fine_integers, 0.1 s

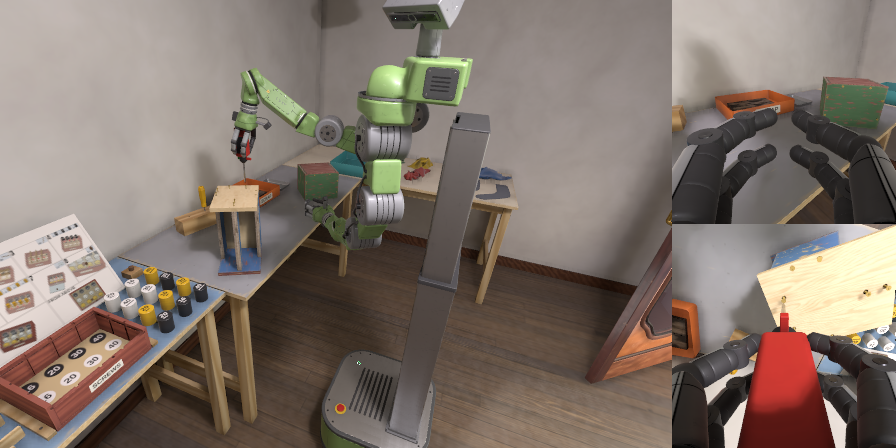R 669 -53 1240, 22 5 -97, -24 97 0, 34, tips 19 -24 145, 18 26 145, -18 24 145, -18 -24 145. L 465 -252 980, 77 -64 0, -64 -77 0, 11, tips 18 14 147, 18 -14 146, -18 -14 147, -18 13 146. Base. Camera -99 1016 1620, 29 -83 -47, -93 -36 5
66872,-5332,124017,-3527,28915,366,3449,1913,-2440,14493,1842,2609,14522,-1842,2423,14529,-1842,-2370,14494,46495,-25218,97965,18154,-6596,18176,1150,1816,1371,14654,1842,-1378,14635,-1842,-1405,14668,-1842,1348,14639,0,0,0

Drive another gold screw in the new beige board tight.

66920,-5356,124030,-3531,28912,367,1958,1816,1309,12571,1842,-2629,11133,-1842,-2780,11066,-1842,2683,11135,46537,-25214,97912,18161,-6603,18175,1172,1818,1401,14629,1842,-1368,14627,-1842,-1450,14642,-1842,1378,14650,-13,0,0
